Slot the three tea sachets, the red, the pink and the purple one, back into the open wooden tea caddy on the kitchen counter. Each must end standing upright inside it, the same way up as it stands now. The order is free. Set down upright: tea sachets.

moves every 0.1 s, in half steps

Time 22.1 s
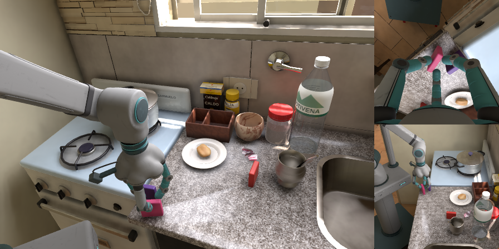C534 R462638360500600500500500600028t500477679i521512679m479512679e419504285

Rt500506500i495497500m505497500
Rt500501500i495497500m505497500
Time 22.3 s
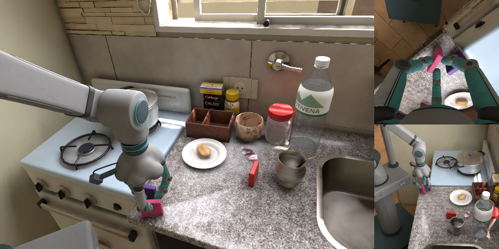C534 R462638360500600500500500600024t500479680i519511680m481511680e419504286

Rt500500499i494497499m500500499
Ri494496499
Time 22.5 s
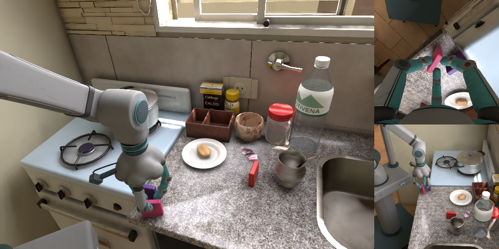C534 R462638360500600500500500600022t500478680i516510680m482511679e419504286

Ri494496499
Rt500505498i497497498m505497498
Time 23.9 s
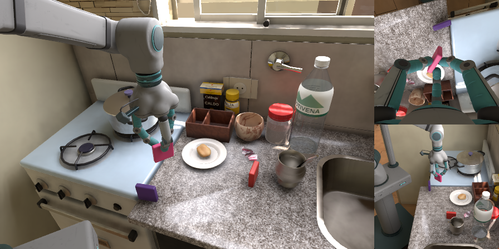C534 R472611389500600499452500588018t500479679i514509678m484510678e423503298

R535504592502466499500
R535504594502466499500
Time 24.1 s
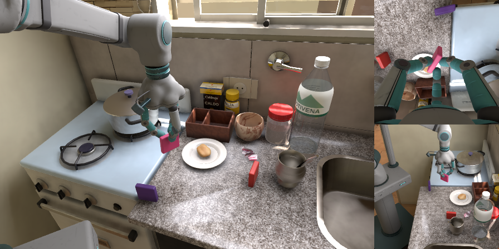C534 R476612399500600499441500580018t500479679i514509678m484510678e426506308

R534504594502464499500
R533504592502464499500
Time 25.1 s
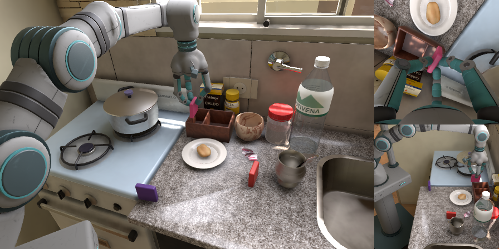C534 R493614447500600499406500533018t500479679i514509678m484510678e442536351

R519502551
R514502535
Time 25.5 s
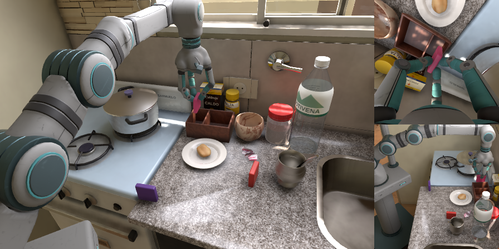C534 R496614453500600500405500532018t500479679i514509678m484510678e445549359

hold
hold
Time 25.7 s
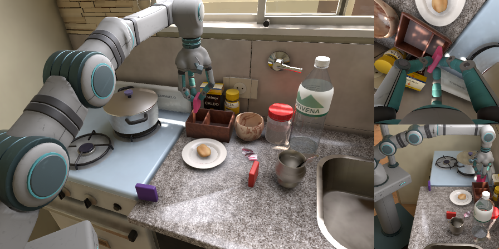C534 R496614453500600500405500532018t500479679i514509678m484510678e445549360

hold
R499516498
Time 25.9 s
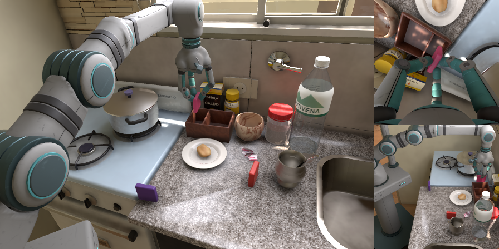C534 R496614453500600500405500532018t500479679i514509678m484510678e445549359

R497534497
R495548497
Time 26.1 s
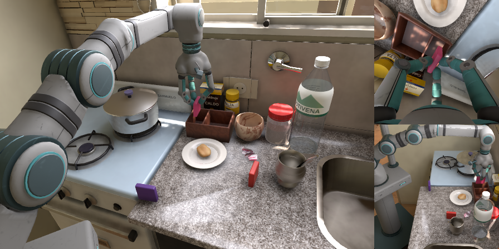C534 R495619453499600500405500532018t500479679i514509678m484510678e445549359

R497548499
R499552498
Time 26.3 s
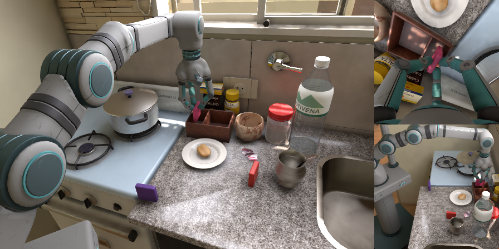C534 R495625453499600500405500532018t500479679i514509678m484510678e444549359

R500546500
R500538500
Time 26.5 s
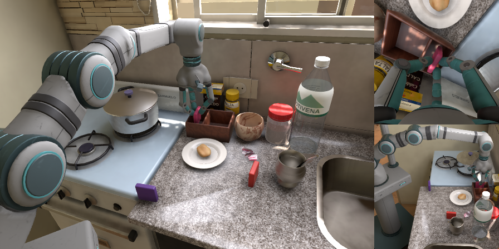C534 R495630453499600500405500532018t500479679i514509678m484510678e444549359

R500530500
R500522500
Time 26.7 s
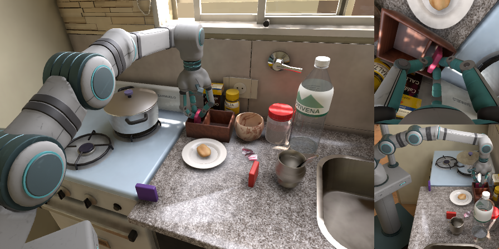C534 R495633453500600500405500532018t500479679i514509678m484510678e445550359

R500514500
R500506500
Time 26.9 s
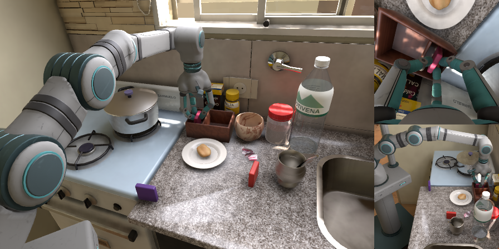C534 R495634453500600500405500532018t500479679i514509678m484510678e445550360

R500502500
hold
hold
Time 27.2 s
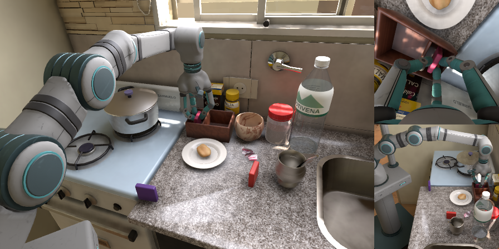C534 R495634453500600500405500532018t500479679i514509678m484510678e445551360

Rt500503499m501498500
Rt500501500i500499500m500499500
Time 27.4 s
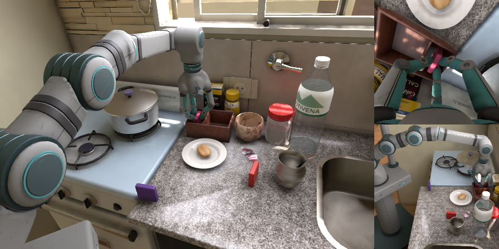C534 R495634453500600500405500532018t500479679i514509678m484510678e445551360

Rt500499500i501501500m499501500
Rt500497500i503502500m497502500
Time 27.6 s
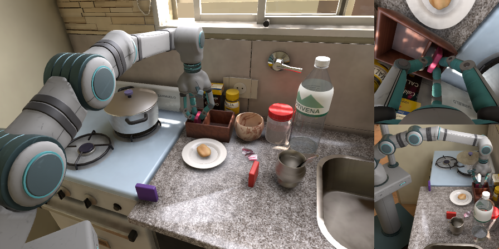C534 R495634453500600500405500532019t500478680i514509678m484510678e445551360

Rt500496500i504502500m496502500
hold
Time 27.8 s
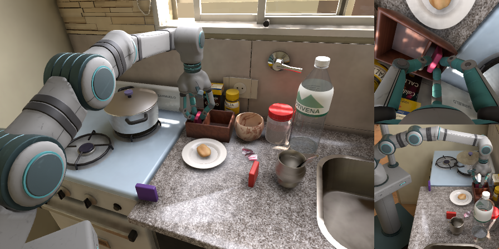C534 R495634453500600500405500532024t500476679i516510678m482511678e445551360

Rt500500499i504502500
hold
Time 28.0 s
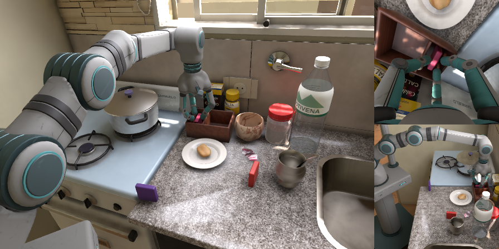C534 R495634453500600500405500532027t500475679i518511678m481512678e445551360

hold
Rm499500500
hold
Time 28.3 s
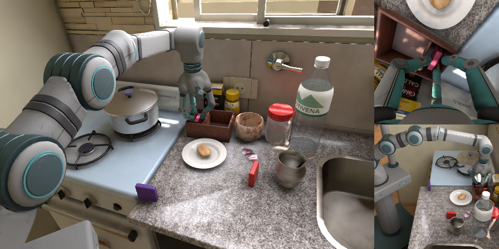C534 R495634453500600500405500532028t500476678i520512678m480512678e445551360

hold
R500482500
R499462498t500494500i505503500m495503500
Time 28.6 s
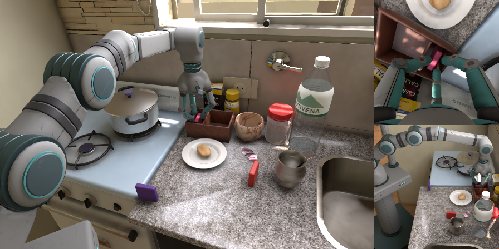C534 R495633453500600500405500532028t500476678i520512678m480512678e445550360

R496440493500502500500i505503501
R492430482500506500500i505502501
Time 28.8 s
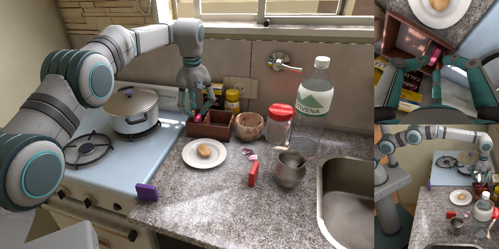C534 R495627452500600500406500533036t500471678i523514678m477514678e444548358

R484438463500516500500m498501501
R476458447500526500500
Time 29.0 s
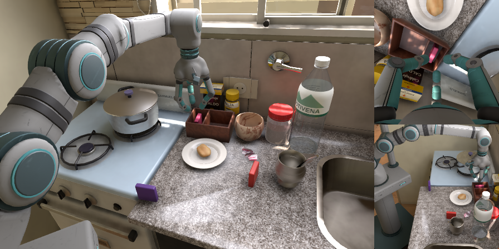C534 R493620449500600500408500538039t500470678i525514679m475515678e443541354

R472476440500532500500
R469486439498536501500
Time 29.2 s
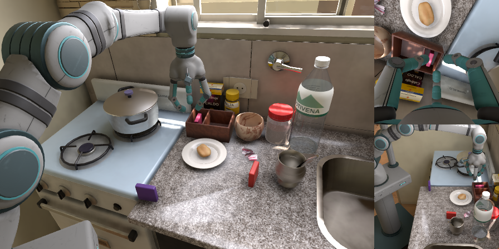C534 R490617442500600501413499549040t500470678i526514679m474515679e440532348

R469496439498536501500
R471498438498534501500
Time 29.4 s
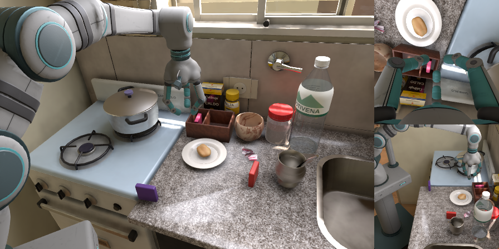C534 R487617435500600501421500561040t500470678i526514679m475515679e437526342

R471498438498534501500
R472500440498534501500
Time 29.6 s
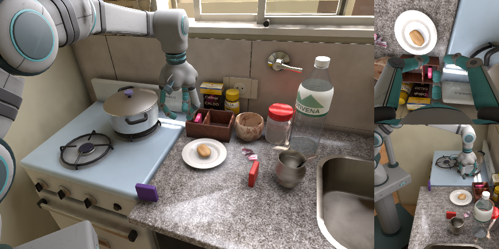C534 R483617428500600500429500571040t500470678i526514679m475515679e435521336

R472500440500534500500
R469498439498536501500
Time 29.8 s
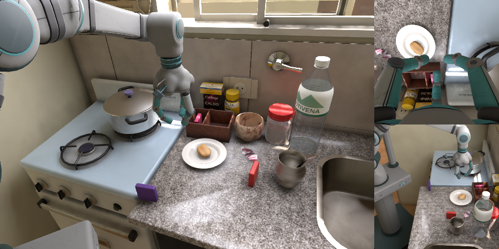C534 R480617422500600501439499580040t500470678i526514679m475515679e433516330

R470498441498536501500
R472500440498534501500
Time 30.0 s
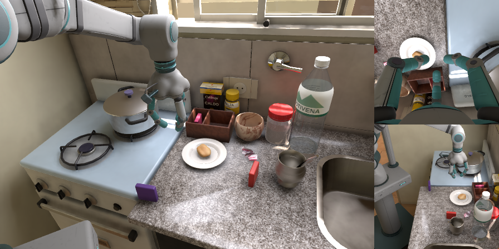C534 R477617415500600501451500587040t500470678i526514679m475515679e431513324

R473500437498534501500
R472498440500534500500
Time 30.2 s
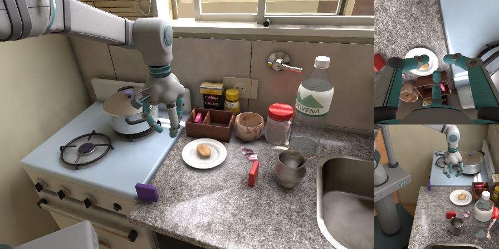C534 R474617408500600500463500593040t500470678i526514679m475515679e428510318

R471500438500534500500
R472498440498534501500
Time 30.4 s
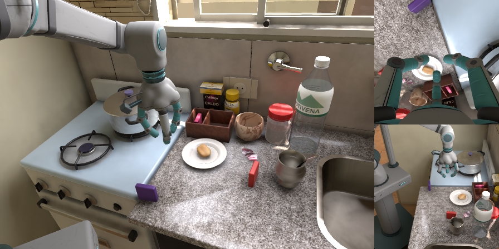C534 R471617401501600501476499597040t500470678i526514679m475515679e426507311

R472498440498536501500
R470500441498536501500
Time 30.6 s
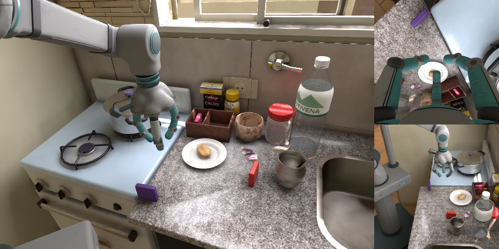C534 R467617395500600500490500599040t500470678i526514679m475515679e424506305

R471504438498534501500
R471506438498534501500
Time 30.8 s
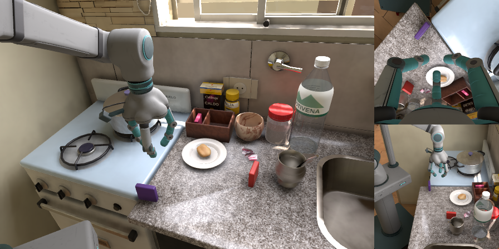C534 R464617388501600500503500600040t500470678i526514679m475515679e422504299

R472514440501532502500
R472522442501530502500
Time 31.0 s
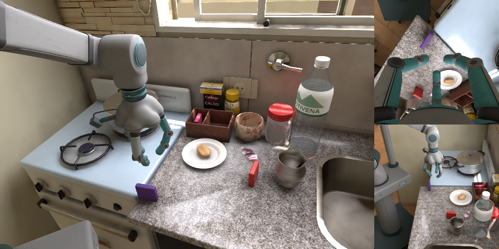C534 R461618381500600501516499599040t500470678i526514679m475515679e420503292

R478532453498522501500
R485538467498510501500
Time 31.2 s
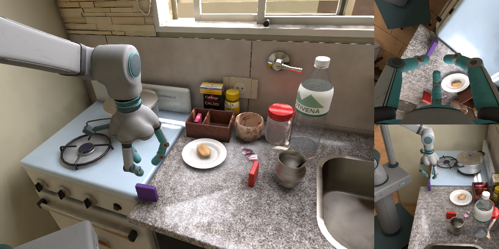C534 R458622376500600500525500597040t500470678i526514679m475515679e419503288

R492534482498504501500
R496522495
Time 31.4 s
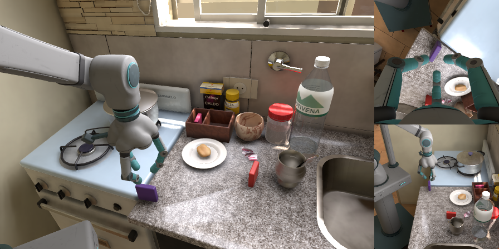C534 R457626374500600500527500596040t500470678i526514679m475515679e419503288

R499512498
hold
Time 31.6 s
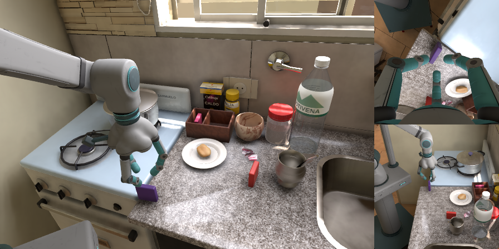C534 R457627373500600500527500596040t500470678i526514679m475515679e419504289

hold
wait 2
R501516502i499500499m501499499
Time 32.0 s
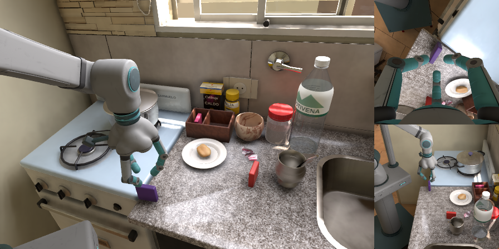C534 R457627373500600500527500596040t500470678i526514679m475515679e419504289

R501534502t500502499i496498498m505497498
R500542500t500499500i499500500m501500500
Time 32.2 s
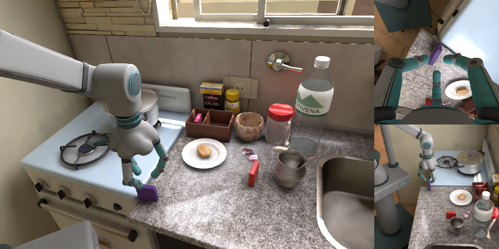C534 R457631374500600499526501596038t500470678i524514678m476514678e420504291

R500540500t500502499i497498499m503498499
R499532498t500503501i498499501m502499501
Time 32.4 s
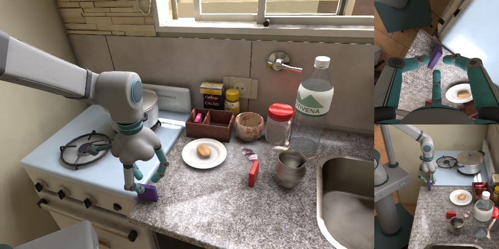C534 R457636374500600499526501596036t500470678i524514678m477513678e420505294

R499520498t500503501m503498501
R500510500t500503501i498499501m503498501
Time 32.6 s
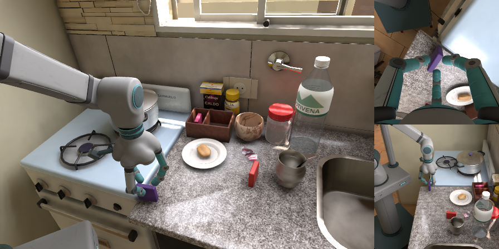C534 R457638373500600499526501596032t500473679i522513678m479512679e421505295

Rt500504500i496498500m504498500
Rt500505500i496498500m505497500
